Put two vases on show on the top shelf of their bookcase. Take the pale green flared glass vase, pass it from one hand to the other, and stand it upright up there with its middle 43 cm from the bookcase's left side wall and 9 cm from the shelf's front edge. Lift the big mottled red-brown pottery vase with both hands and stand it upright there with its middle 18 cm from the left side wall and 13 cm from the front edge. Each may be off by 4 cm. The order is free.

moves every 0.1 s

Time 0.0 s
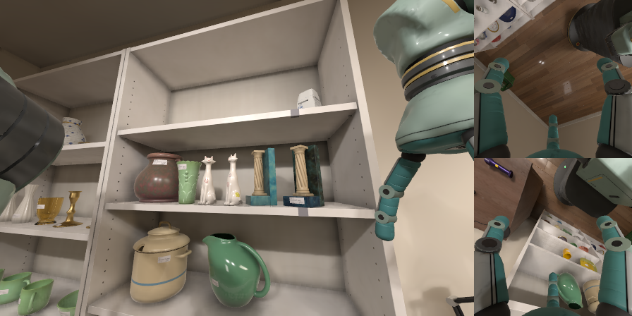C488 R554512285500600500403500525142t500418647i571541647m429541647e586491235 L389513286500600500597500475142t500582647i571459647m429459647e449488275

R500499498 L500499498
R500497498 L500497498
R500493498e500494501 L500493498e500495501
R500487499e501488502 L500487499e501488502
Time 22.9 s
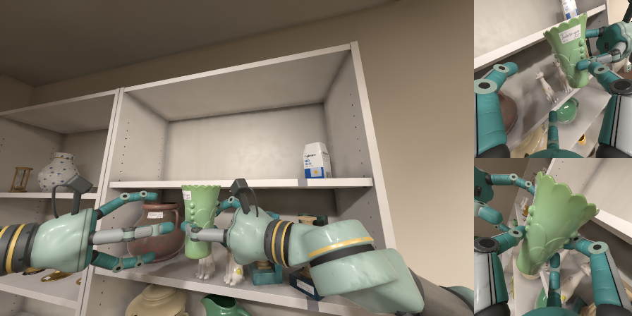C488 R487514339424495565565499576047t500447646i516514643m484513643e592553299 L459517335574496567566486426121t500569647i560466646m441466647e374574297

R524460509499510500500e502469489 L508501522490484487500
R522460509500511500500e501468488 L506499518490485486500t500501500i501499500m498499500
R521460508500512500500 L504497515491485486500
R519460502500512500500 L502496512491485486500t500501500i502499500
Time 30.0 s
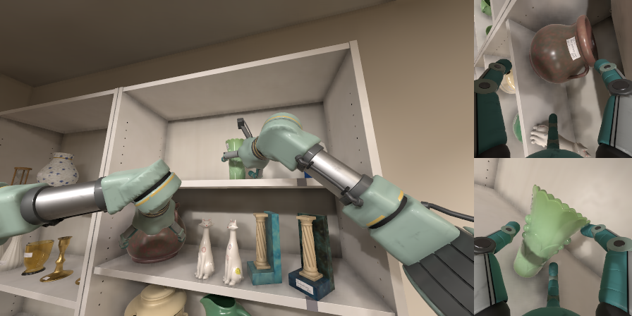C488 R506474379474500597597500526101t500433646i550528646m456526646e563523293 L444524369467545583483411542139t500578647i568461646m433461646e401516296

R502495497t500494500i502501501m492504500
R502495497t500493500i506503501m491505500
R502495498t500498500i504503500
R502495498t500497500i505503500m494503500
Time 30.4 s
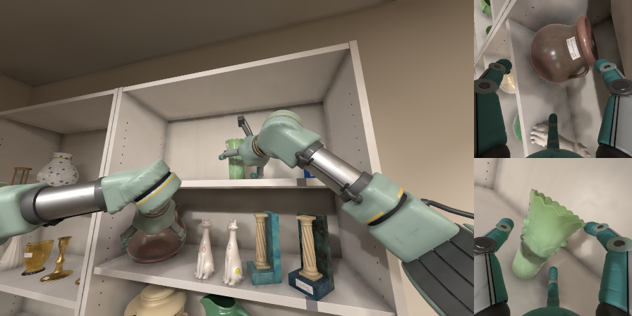C488 R506473379474500597597500526118t500425647i555531647m446532647e562522292 L444524369467545583483411542139t500578647i568461646m433461646e401516296

R502496497t500499500i504503500m495502500
R503496491t500501500i504502500m496502500
R506496483t500504500
R510497469t500506500
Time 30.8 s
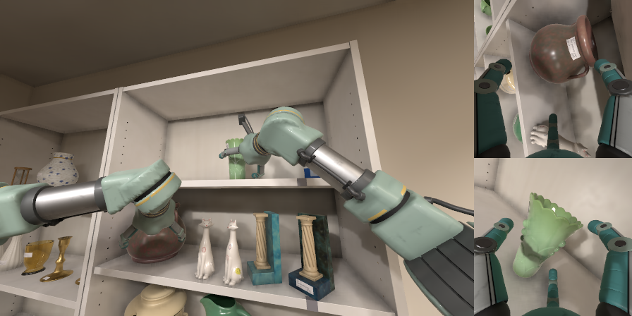C488 R507471377474500597597500526126t500425647i560534647m440534647e563521292 L444524369467545583483411542139t500578647i568461646m433461646e401516296

R514498457
R515499448
R516499445m501500500e534495488
R513500444501499498500t500504501i495497501m506497501e532493485
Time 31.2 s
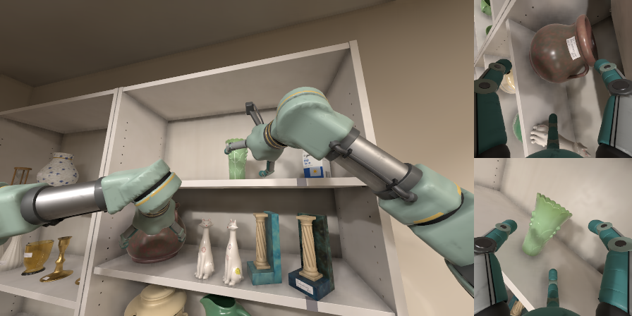C488 R512471362474500597597500526123t500430647i560534647m440535647e574521289 L444524369467545583483411542139t500578647i568461646m433461646e401516296

R510502447501498497500t500500499i500501500m500499500
R506502462t500500499i501501500m498501500
Ri502501499
hold
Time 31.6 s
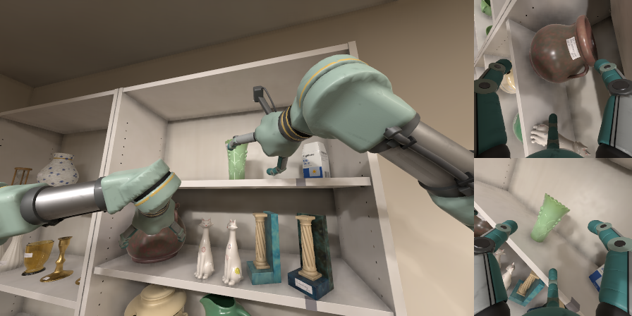C488 R514472348472499596596497528122t500431646i560535647m440534647e582519285 L444523369467545583483411542139t500578647i568461646m433461646e400516296

hold
R501499499
R500500495500500499500t500503500i498499500m502499499
R497506479502497494500t500506501i495497501m504498501
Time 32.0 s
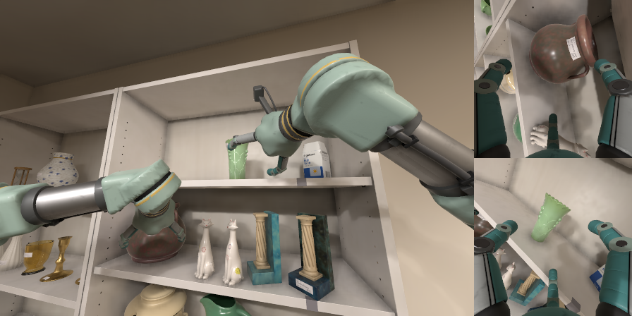C488 R514472348472500596596497528122t500431646i560534646m440535647e582519284 L444524369467545583483411542139t500578647i568461646m433461646e401516296

R493513462504494489500t500503500i498499500m502499499
R489520451506492484500t500503501i496498501m503498501
R487524449507491482500t500506501i491495501m509495501
R487529453508491481500t500499500i501500500m499500500
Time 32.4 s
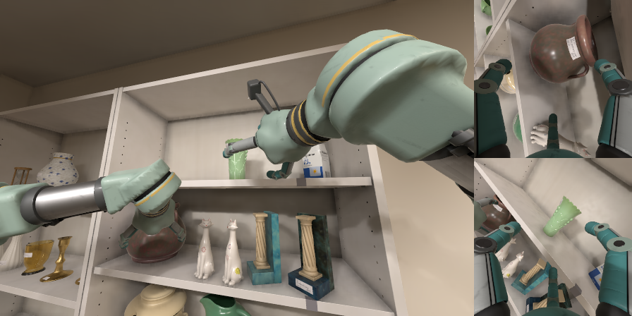C488 R510478334464499593592480535109t500437647i554531647m445532647e588519282 L444523369467545583483411542139t500578647i568461646m433461646e401516296

R488534460509492480500m497501499
R491539471510494480500i505503499
R493543483511497480500
R496548497511500480500
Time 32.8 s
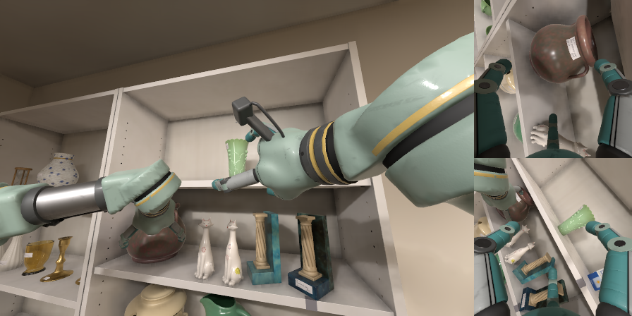C488 R506492323457497590581454537115t500434647i557533647m443533647e594522281 L444523369467545583483411542139t500578647i568461646m433461646e401516296

R496553509512502481500
R494555519511504481500e498534526
R490556524510505481500
R483555525508505480500
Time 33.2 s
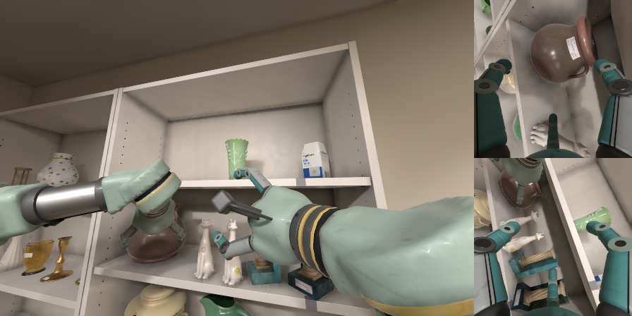C488 R504511329460495591569432526116t500434647i557533647m443533647e593531289 L444524369467545583483411542139t500578647i568461646m433461646e400516296

R475554522507504479500
R466552516505502478500
R460548510504501478500
R455544506502499478500
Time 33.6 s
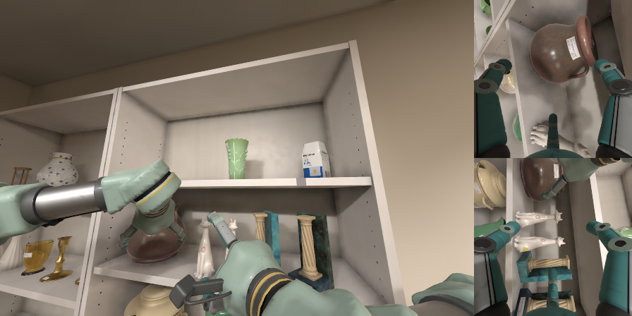C488 R495528335462498592552417519116t500434647i557533647m443533647e583538297 L444524369467545583483411542139t500578647i568461646m433461646e400516296

R451541504502498478500e456502514
R450538505502496478500
R449536508502495479500
R450534515503494480500
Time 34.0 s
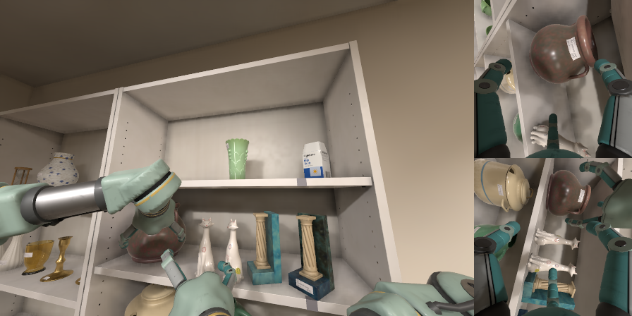C488 R475544339459507591524405518116t500434647i557533647m443533647e568539301 L444523369467545583483411542139t500578647i568461646m433461646e401516296

R451533521504494481500e461514510
R453532528505494483500e464515508
R457530531506494485500e467514506
R468524528505495488500e475514505
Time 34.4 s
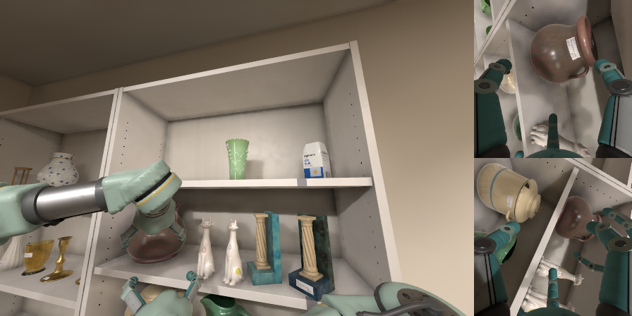C488 R458557348455511589502401514116t500434647i557533647m443533647e554543304 L444524369467545583483411542139t500578647i568461646m433461646e401516296

R479515520504497492500e484510503
R491506510502498496500
R497502502
R501499499
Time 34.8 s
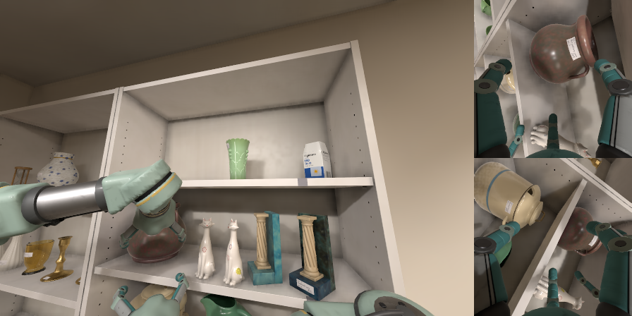C488 R452561354453512587494401510116t500434647i557533647m443533647e550546305 L444524369467545583483411542139t500578647i568461646m433461646e401516296

hold
hold
hold
hold
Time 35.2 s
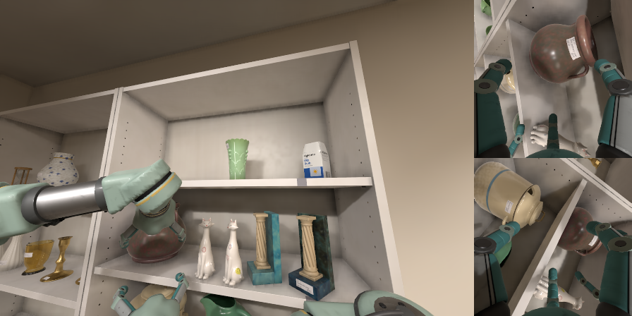C488 R452561354453512587494401510116t500434647i557533647m443533647e550546305 L444524369467545583483411542139t500578647i568461646m433461646e401516296

hold
R500498498
hold
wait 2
L498498504
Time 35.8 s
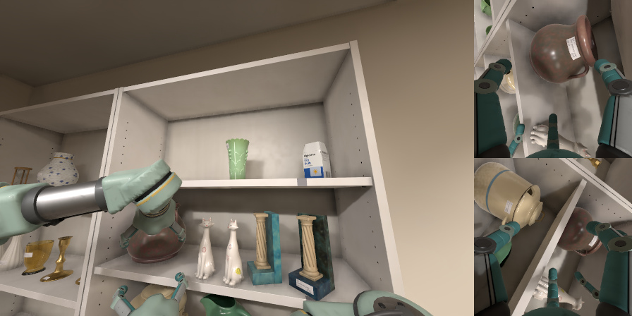C488 R452561354453512587494401510116t500434647i557533647m443533647e550546305 L444524369467545583483411542139t500578647i568461646m433461646e401516296

L495499512
L491499522
R501499499 L489499529e501509511
L487498533e502507509
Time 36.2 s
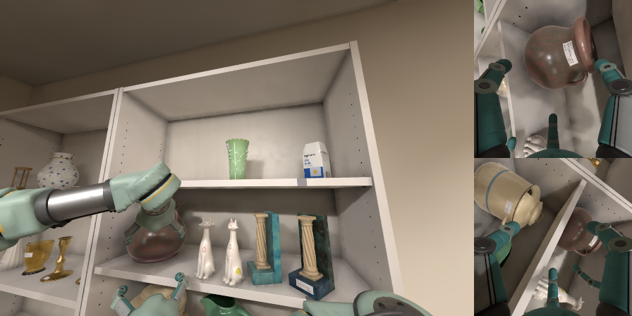C488 R452561354453512587494401510116t500434647i557533647m443533647e550546305 L441524377467545583483411542139t500578647i568461646m433461646e401518298

L486499533t500499500i499500500m501500500
L488498529
L490498524t500498500
L492498519t500495501i493504502m507504502
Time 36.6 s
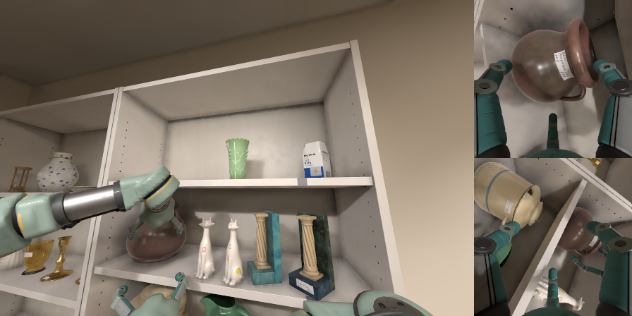C488 R452561354453512587494401510116t500434647i557533647m443533647e550546305 L436524388467546583483411542137t500576647i566462646m434462647e402520301

L494498514t500497500i498502500m502502500
L496499510t500495501i492505502m507504502
L498498506t500500499i501499499m499499499
hold
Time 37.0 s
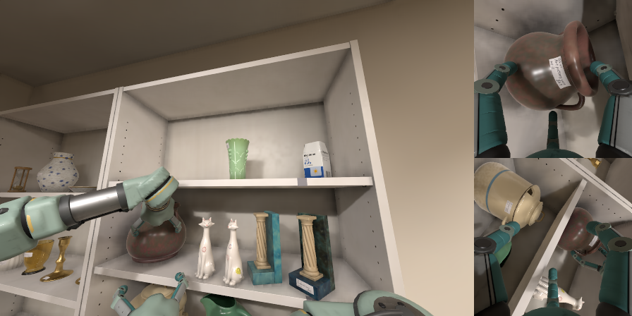C488 R452561354453512587494401510116t500434647i557533647m443533647e550546305 L434524392467545583483411542127t500572647i562464647m438464648e402522303

hold
Lt500501500
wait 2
Lt500494500i495503500m504503500
hold
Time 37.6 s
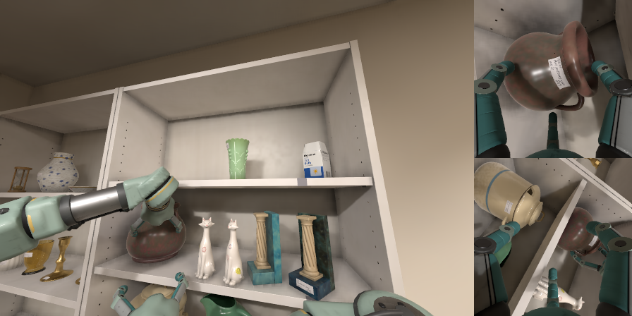C488 R452561354453512587494401510116t500434647i557533647m443533647e550546305 L434524392467545583483411542129t500572647i563464646m437464647e402522303

Li495503500m504503500
Lt500498500m504502500
hold
Li499501500m501500500
Lt500497501i492505501m507504501
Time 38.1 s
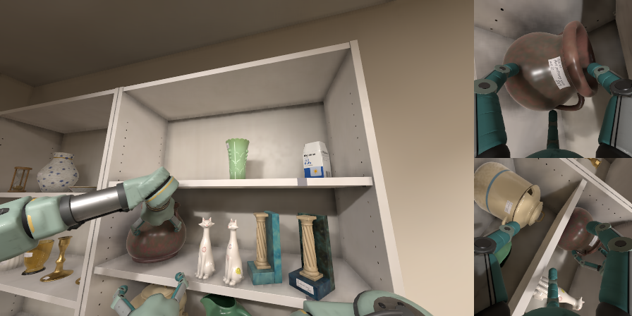C488 R452561354453512587494401510116t500434647i557533647m443533647e550546305 L434524392467545583483411542117t500567647i557467646m443467647e402522303

Lt500499500i499501500m500501500
Lt500496500i496502500m504502500
hold
Lt500497500m503501500
Lt500497500
Lt500499500i496502500m503502500
Lt500493500i488507500m511507500
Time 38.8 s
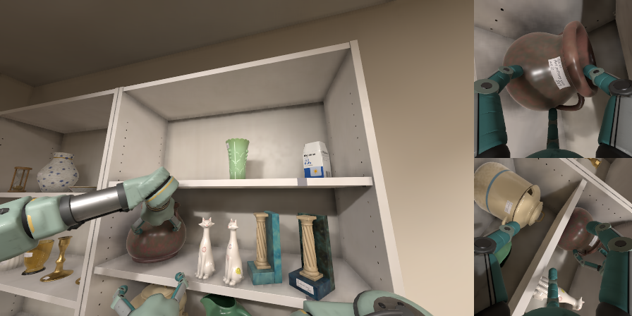C488 R452561354453512587494401510116t500434647i557533647m443533647e550546305 L434524392467545583483411542104t500561647i552470646m448470647e402522303

Lt500498500i497502500m502502500
Lt500500499i504498500m497499500
L501499498t500499500i503498500m498498500
Lm500499500
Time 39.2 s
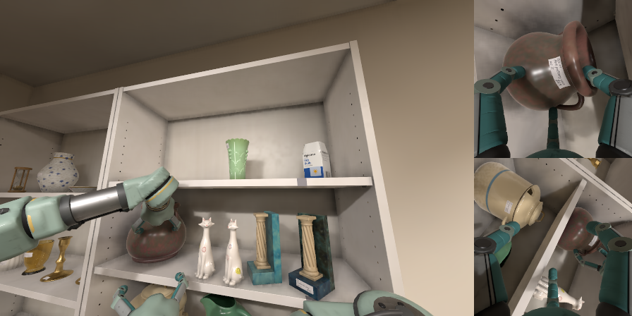C488 R452561354453512587494401510116t500434647i557533647m443533647e550546305 L434524392467545583483411542100t500559646i550471647m450471647e402522303

L502498497t500499500i499501500m501500500
L503498494t500493500i490506500m509505500
L504498491t500497500i497502500m502501500
L505498488t500501500i497502500m504502500
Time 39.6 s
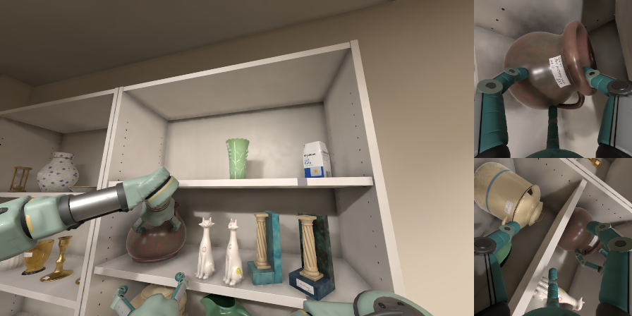C488 R452561354453512587494401510116t500434647i557533647m443533647e550546305 L435524391467545583483411542090t500556647i544475647m455474647e402521303

L506499485t500494500i493504499m507504499
L508498482t500482499i480511497m520512497
L509499479t500470496i470517492m529517492
L510500477t500473497i479512494m520512494
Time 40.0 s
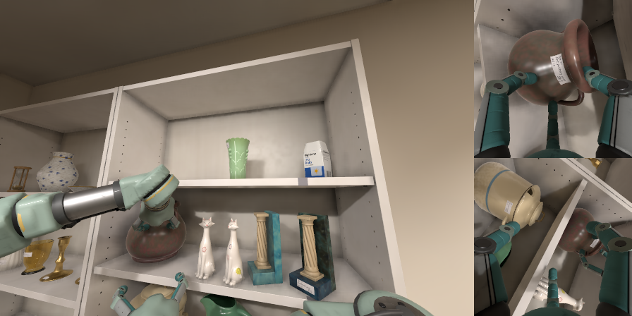C488 R452561354453512587494401510116t500434647i557533647m443533647e550546304 L437523387467545583483411541062t500554646i527485644m472484644e402520300

L510503477t500495500i517490503m484491503
L509507480t500500501
L507507484i521488504
L506505486
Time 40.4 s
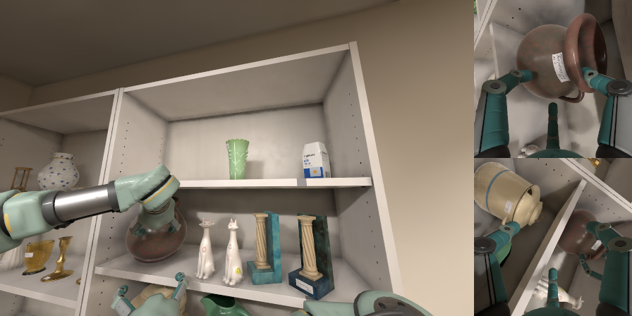C488 R452561354453512587494401510116t500434647i557533647m443533647e550546305 L439524381467545583483410541083t500555647i541477647m459476647e401519299

L506504486t500493500
R501498497 L506504487t500491500
L505503489t500489500
Lt500488500
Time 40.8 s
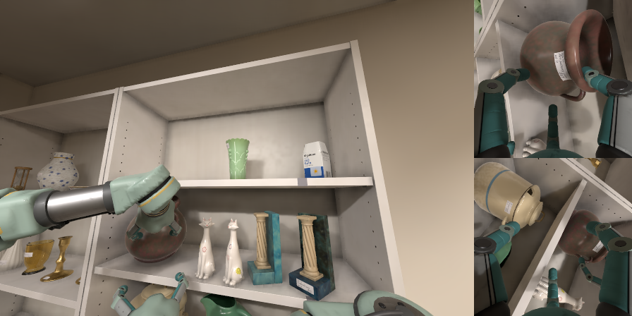C488 R452561354453512587494401510116t500434647i557533647m443533647e550546305 L441524377467545583483410541087t500555647i543475647m457475647e401518298

Lt500488499
Lt500489499
Lt500489499
hold
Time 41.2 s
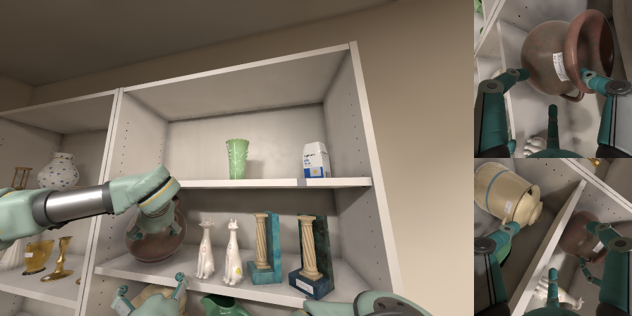C488 R452561354453512587494401510116t500434647i557533647m443533647e550546305 L441524377467544583483410541084t500551646i543475647m457475647e401518298

Lt500495500i497502500m503502500
L501501499t500490499i488507498m512507498
L501500499499499500500t500484498i480511496m520511496
Lt500475496i474515492m526515492
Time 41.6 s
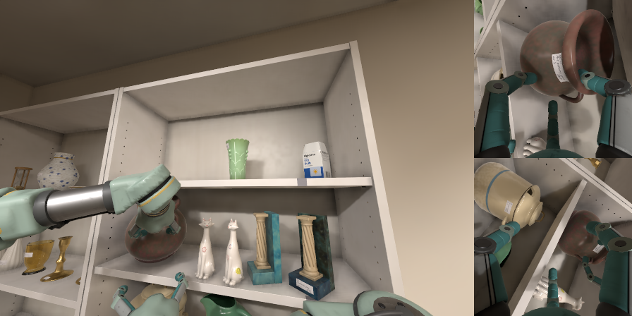C488 R452561354453512587494401510116t500434647i557533647m443533647e550546305 L441524377466545583483411541058t500545646i528484644m471483644e401518298

L501500498t500482497i485508496m514508496
L501499498t500501501i512493503m488493503
L501497498500499500500t500507503i516491506m485491506
L501496498t500506503m488493504
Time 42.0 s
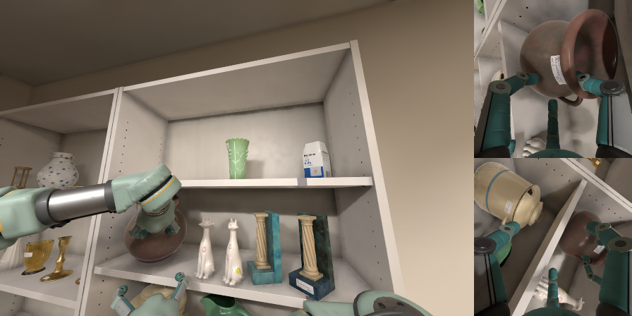C488 R452561354453512587494401510116t500434647i557533647m443533647e550546305 L441524377466546582482411542061t500542647i532482646m468481646e401517297

Lt500497501i502499501m498499501
L502495496t500494500m501501500
Lt500497499
L502496497t500492498i492505498m509505498
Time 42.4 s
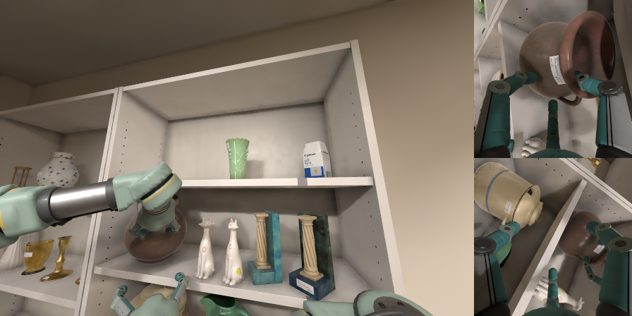C488 R452561354453512587494401510116t500434647i557533647m443533647e550546305 L441524377465546582482411542060t500541647i532482646m468482647e402517297

L501496497501499500500t500486496i484509495m516509495
L501496498t500478493i476514490m524514490
L501496497t500484495i484510493m516509493
L501497498500499500500t500487495i488507494m512507494
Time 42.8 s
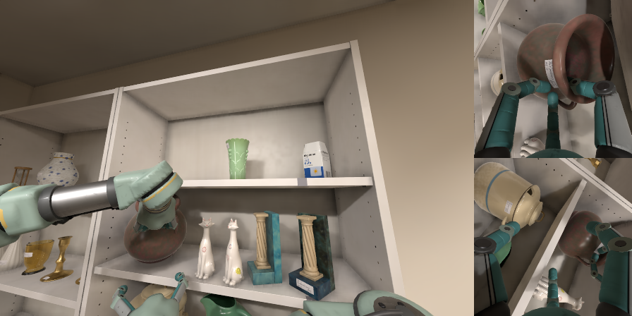C488 R452561354453512587494401510116t500434647i557533647m443533647e550546305 L441523377465545582481411541015t500524643i510495638m490494638e402516297

L501497498t500497499i500500501m500500501
L501497498t500495498i499501500m501501500
L501496498t500499500i503498502m497498502
L501496498t500495498i498501499m502501499
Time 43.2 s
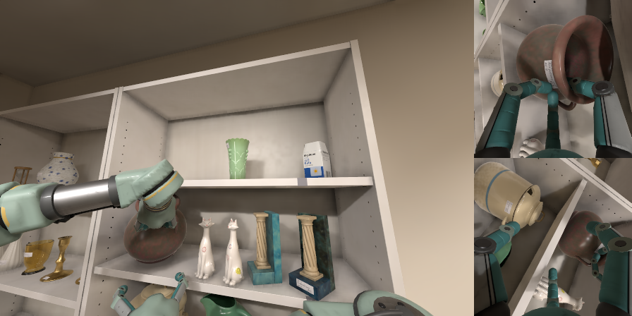C488 R452561354453512587494401510116t500434647i557533647m443533647e550546305 L441522377464545582481411541014t500523643i509495638m491495639e403516297

L501495498t500498499i502499501m498499501
L501494497t500494497i497501498m503502498
L501494497t500498499i502499501m498499501
L502494498t500494497i498501499m502501499
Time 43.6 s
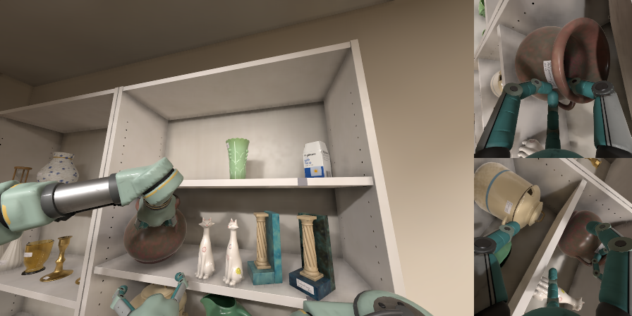C488 R452561354453512587494401510116t500434647i557533647m443533647e550546305 L440521377464546582481411541012t500523643i509495638m491495638e403515297

L502495498t500494497i497501499m503501498
Lt500483494i487507494m513507494
hold
Lt500486495i489506495m511506495
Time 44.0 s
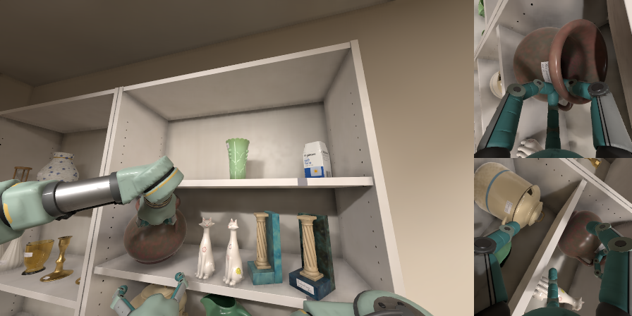C488 R452561354453512587494401510116t500434647i557533647m443533647e550546305 L440520377464545582481411541004t500517642i506497638m494497638e403515297

Lt500484494i486507493m513507493
Lt500482492i485508491m515508491
L501499498500499501500t500480491i483509490m517509490
Lt500479490i482509489
Lt500479488i482510488m518510488
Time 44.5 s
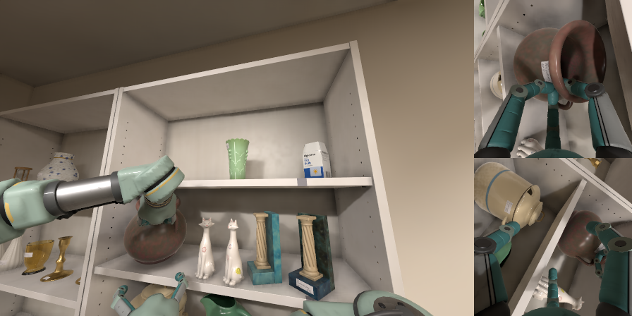C488 R452561354453512587494401510116t500434647i557533647m443533647e550546305 L440520377464545581481411541003t500517646i505497641m495497641e404515297

L501500499500500500500t500478488
hold
hold
hold
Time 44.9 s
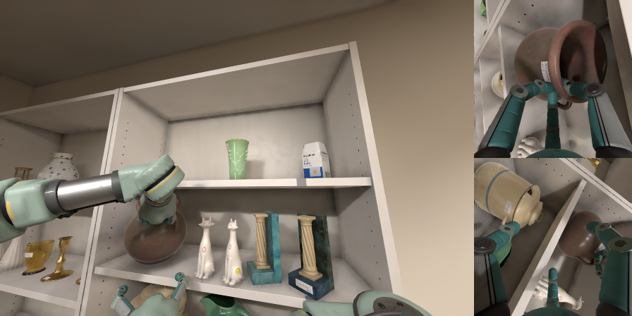C488 R452561354453512587494401510116t500434647i557533647m443533647e549546305 L440520377464546581481411542003t500517646i505497641m495496641e404515298

hold
L500500500
L500499499
L501497499
L501496498i482511486
L502495496
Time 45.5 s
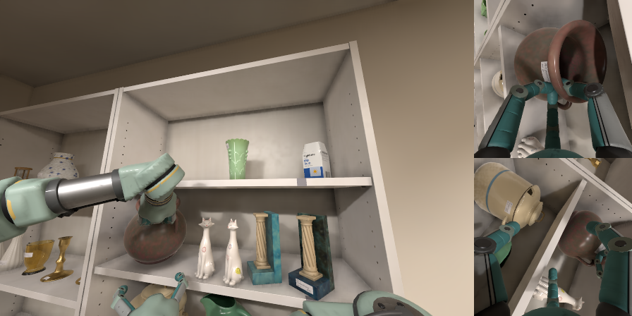C488 R452561354453512587494401510116t500434647i557533647m443533647e549546305 L440519377464547581481412543003t500516646i505496642m495496641e404514297

L503494494
L504494493
L504494492m518512486
L504494493
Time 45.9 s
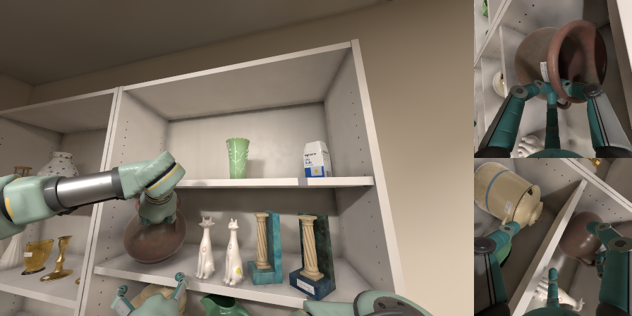C488 R452561354453512587494401510116t500434647i557533647m443533647e550546304 L441519376464547580480412543003t500515645i505495642m495495642e405514296

hold
L503494495
hold
hold
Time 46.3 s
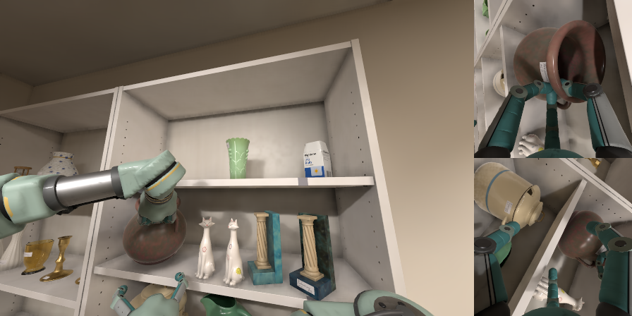C488 R452561354453512587494401510116t500434647i557533647m443533647e550545304 L441519375464547580480412543004t500515645i505494642m495494642e405513295

L502495496i482513486
L503495495t500480487
L504495493
L507495490503499501500
L509495488i483513487
